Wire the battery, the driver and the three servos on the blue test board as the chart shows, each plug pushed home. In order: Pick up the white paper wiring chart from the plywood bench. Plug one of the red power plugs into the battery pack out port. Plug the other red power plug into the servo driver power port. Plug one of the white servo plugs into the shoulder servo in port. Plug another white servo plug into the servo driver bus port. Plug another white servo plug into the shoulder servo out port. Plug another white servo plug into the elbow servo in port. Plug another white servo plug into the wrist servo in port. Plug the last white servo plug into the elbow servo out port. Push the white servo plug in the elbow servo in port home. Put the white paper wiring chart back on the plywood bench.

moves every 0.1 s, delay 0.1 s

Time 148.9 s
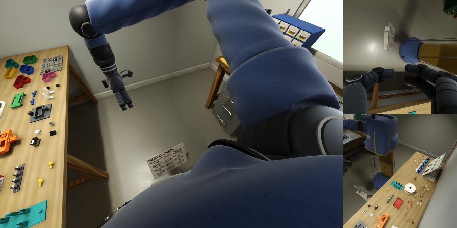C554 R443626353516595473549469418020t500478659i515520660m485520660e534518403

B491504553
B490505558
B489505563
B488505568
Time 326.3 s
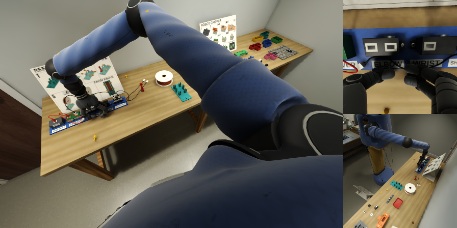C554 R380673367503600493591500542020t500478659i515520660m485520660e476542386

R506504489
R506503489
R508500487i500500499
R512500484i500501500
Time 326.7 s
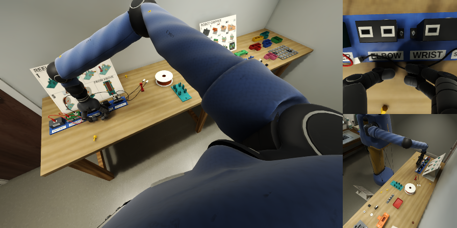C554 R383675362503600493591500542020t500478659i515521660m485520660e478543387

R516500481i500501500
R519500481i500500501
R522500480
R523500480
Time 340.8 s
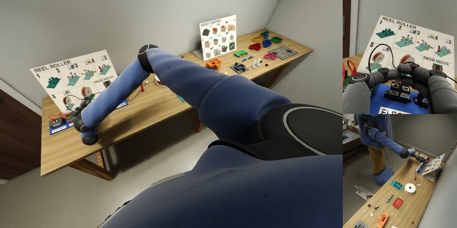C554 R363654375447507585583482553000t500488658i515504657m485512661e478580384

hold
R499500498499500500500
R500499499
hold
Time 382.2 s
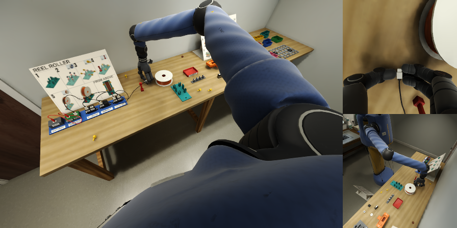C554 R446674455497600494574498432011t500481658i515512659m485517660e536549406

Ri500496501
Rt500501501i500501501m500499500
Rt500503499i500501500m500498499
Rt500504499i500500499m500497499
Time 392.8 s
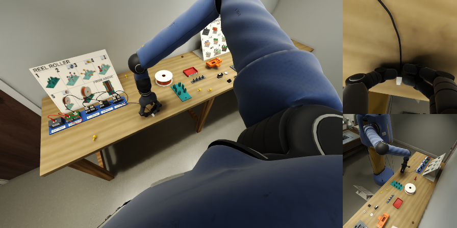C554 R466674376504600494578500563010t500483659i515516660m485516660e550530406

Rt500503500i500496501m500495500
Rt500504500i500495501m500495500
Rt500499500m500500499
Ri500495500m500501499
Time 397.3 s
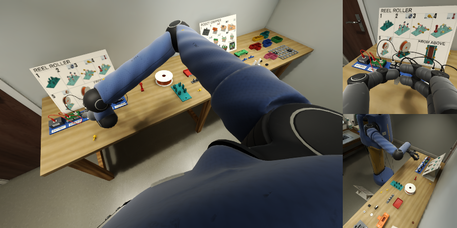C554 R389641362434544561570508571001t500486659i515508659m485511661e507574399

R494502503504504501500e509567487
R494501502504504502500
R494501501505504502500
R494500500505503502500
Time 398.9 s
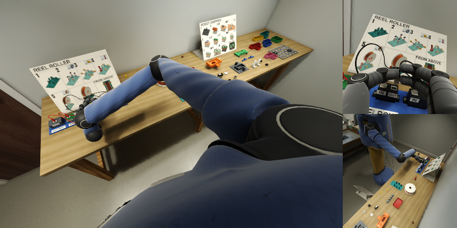C554 R370650379449507586584482551001t500486659i515508659m485511661e487593385

hold
hold
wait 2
R500500498
hold
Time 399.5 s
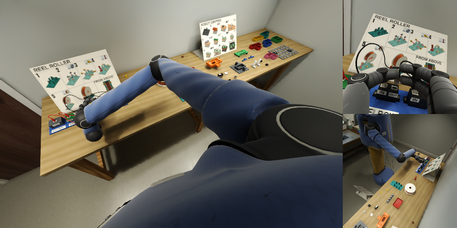C554 R370650379449507586584482551001t500486659i515508659m485511661e488593385

hold
hold
R499504500499500499500
R498509501498500498500
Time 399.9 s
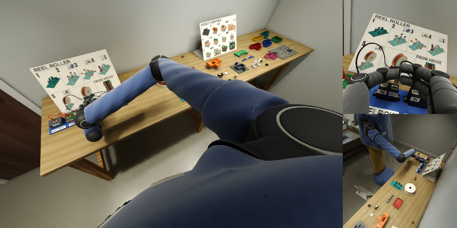C554 R370651379449508586584482551001t500486659i515508659m485511661e488593385

R499507500
R500502499
hold
hold
hold
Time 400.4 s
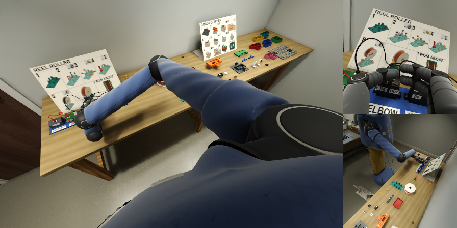C554 R370654380450510586584481551000t500486659i515508659m485511661e487593385

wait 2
R499500499
R498501500
R498501500
R499500500
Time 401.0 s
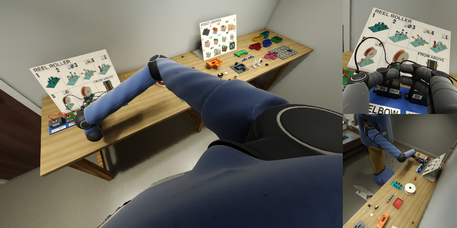C554 R369654380450510586584481551000t500486659i515508659m485511661e486593385

R500500500
R499501500
R499501499
R499500499
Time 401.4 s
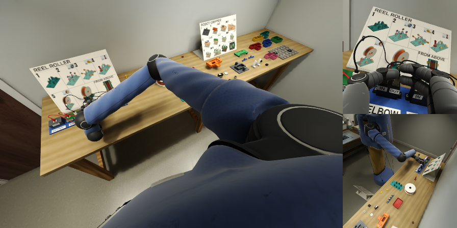C554 R369655381450510586584481551000t500486659i515508659m485511661e485592384

R500501498
R500501498
hold
hold
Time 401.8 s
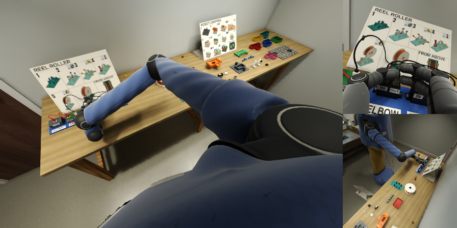C554 R369656381450510586584481551001t500486659i515508659m485511661e485592384

hold
R500502497500502500500
R500504497500503500500
R501506497
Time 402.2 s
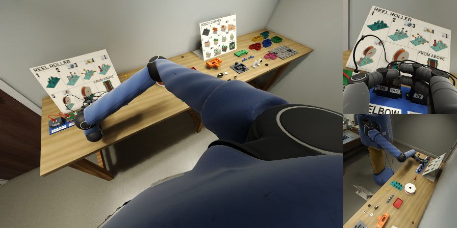C554 R369656381451510587585481550000t500487658i515508659m485511661e485593384

R501507497
R500507498500496499500
R501507499500493499500
R501507500500493499500
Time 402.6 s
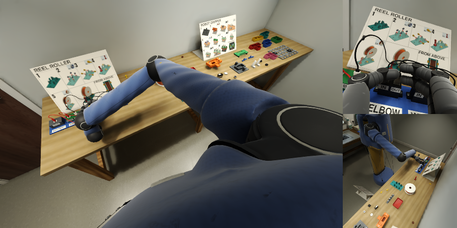C554 R368656381449509585583481552000t500488658i515508659m485512661e484593384

R501507500499496499500
R502507500499498499500
Rt500503498i500498499m500494497
hold
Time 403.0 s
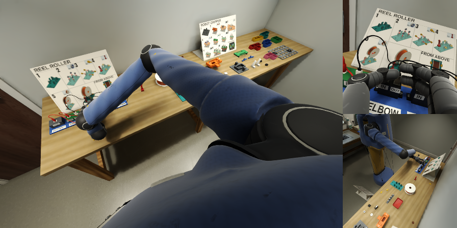C554 R368656381444510582580482557000t500487658i515508659m485512661e480581386

Rt500505498m500493497
hold
Rt500506497i500497499m500492497
hold
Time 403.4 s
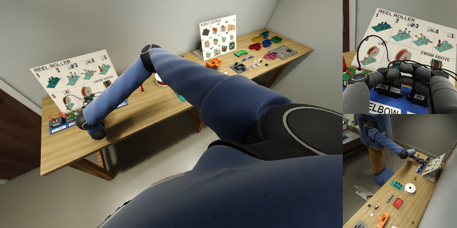C554 R368656381444510582580482557000t500488658i515508659m485512661e480581386

R501507499
R500507498501503499500t500507496i500497498m500491496
R500507497501506499500
R501507497500507500500t500508496i500497498m500489495
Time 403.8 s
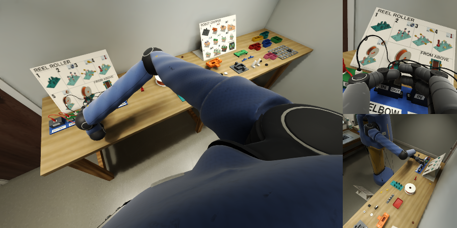C554 R368656381447510584582482554000t500488658i515506658m485513661e481584385

R501507498500506500500
hold
R501507498501501499500
hold
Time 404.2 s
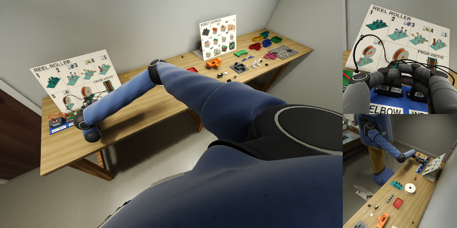C554 R368656381453510588586482548000t500489658i515506658m485513662e485597383

hold
R502507499500498499500
R502507500500496499500
R503507500500495500500
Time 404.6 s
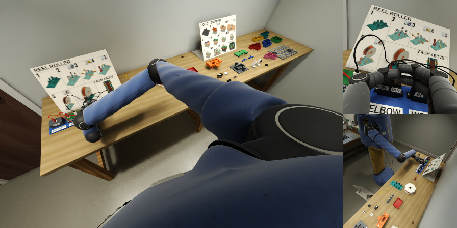C554 R368656381451510587585482550000t500489659i515506658m485513662e485596384

R504507501500496500500
R503507501500498499500
hold
hold
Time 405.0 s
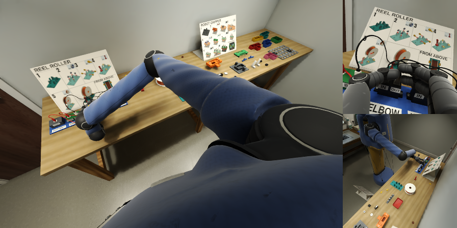C554 R368656381447510584582482554000t500488659i515506658m485512662e483587385

R501507499501502499500
R501507499501505499500
R501507498500507499500
R501507498500507499500
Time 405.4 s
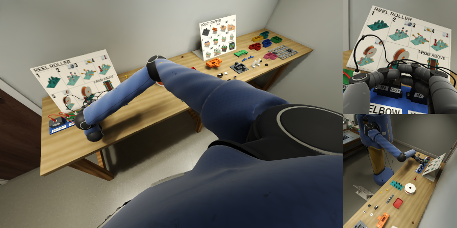C554 R368656381451510587585482550000t500489659i515505658m485512662e484593384

R500508498501507499500
R500508498501506499500t500505497i500499500m500491496
R501508498501504500500t500503498i500501501m500493497
hold
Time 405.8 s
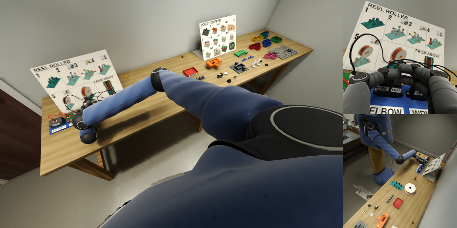C554 R368656381460510591589482541000t500489659i515506658m485513662e487606380

hold
hold
R501504498500499499500
R502500498500498499500
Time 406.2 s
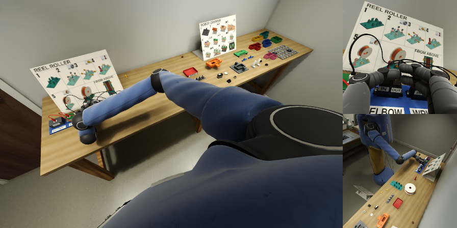C554 R368656381461510591590482541000t500489659i515507659m485513662e487607380

hold
hold
hold
R500501498
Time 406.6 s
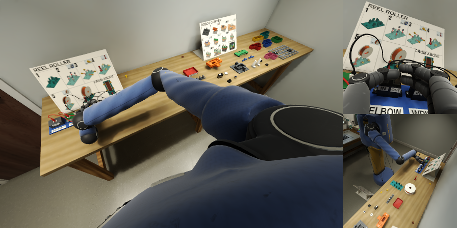C554 R369656380459510591589482542000t500488659i515507659m485512662e488606380

R500502499
R500503499
hold
R500503498500497499500
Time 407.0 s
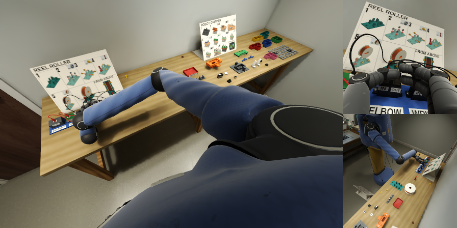C554 R369656381459510591589482542000t500488659i515507659m485512662e488606380

R501504499500494499500e493469511
R501503499500493500500e489458513
R501503500500494500500
R501503500500496499500
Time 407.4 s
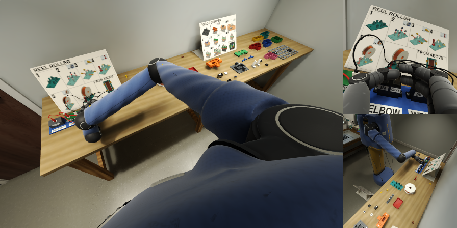C554 R368656381452509587585482549000t500488659i515507659m485512662e486595384

hold
hold
R501499499
R501495498
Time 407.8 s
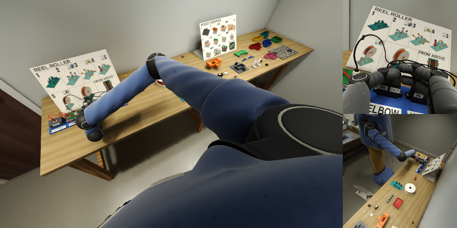C554 R369656381450510586584481551000t500488659i515507659m485512661e484590385

R501490496500498500500
R501486493500496500500
hold
R500495497
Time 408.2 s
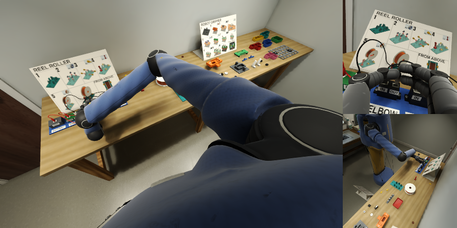C554 R369652379447510584582481554000t500488659i515507659m485512661e486587386

hold
hold
hold
R498501497501504499500
R498504497501508499500
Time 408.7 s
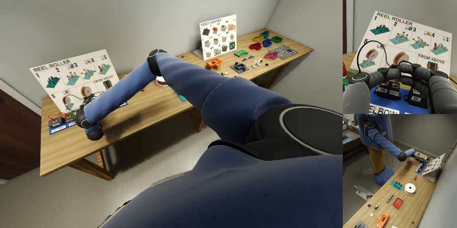C554 R369652379447510584582481554000t500488659i515507659m485512661e486587386

R499506498500509500500
R499505498501508500500
R499503498501505499500
R500502497
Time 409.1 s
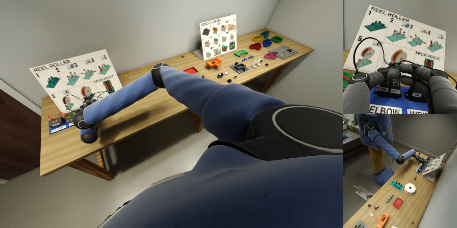C554 R369654379458511590588480543000t500488659i515507659m485512661e489604381

hold
hold
hold
hold
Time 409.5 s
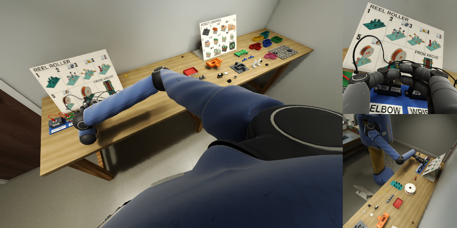C554 R369654379459511591588479542000t500488659i515507659m485512661e489605380

R499500500
R499501502
R499502502
R499502502
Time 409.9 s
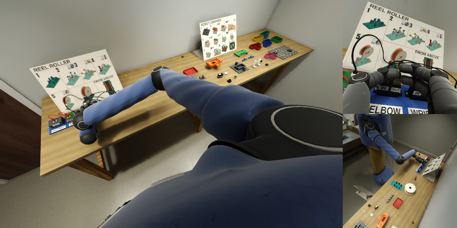C554 R369655380459510591588479542000t500488659i515507659m485512661e488604381

hold
hold
hold
hold
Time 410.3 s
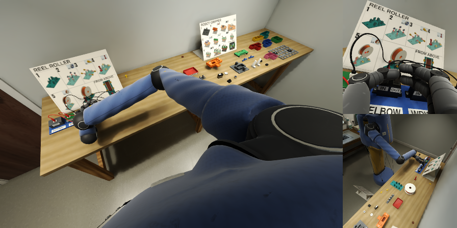C554 R369656380459510591588479542000t500488659i515507659m485512661e488604381

R500500499
R499500500
R499500500
R499501500
R499501500500502500500
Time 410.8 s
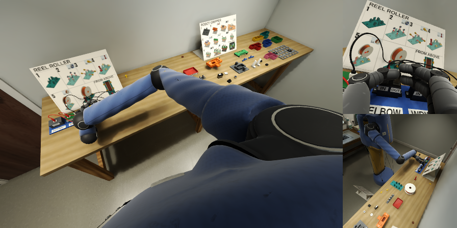C554 R368656381459511591588479542000t500488659i515507659m485512661e488604381

R499501500
R499502499500500500500
R500502499500497500500
R500503499500496500500
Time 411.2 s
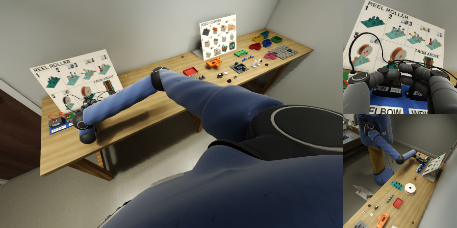C554 R368656381460511591589480541000t500488659i515507659m485512661e488605380

R500503500501497500500
hold
hold
hold
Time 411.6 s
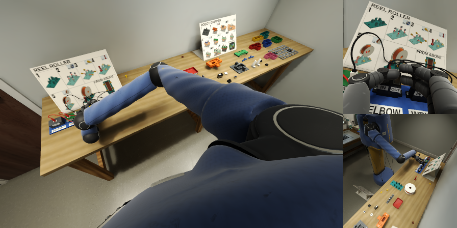C554 R368657381456510589587480545000t500488659i515507659m485512661e486600382

R500504499500502500500
R500505498500503500500
R500506498
R500507499
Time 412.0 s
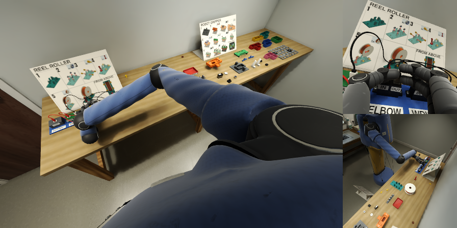C554 R368657381459510590588480543000t500488659i515507659m485512661e487603381

R500505499500496500500
R500503500500491500500
R500503500500491499500
R501503500500494499500
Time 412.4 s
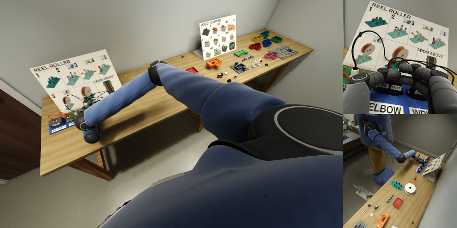C554 R368658381453510588585480548000t500488659i515507659m485512661e484595383

hold
hold
hold
R500505500
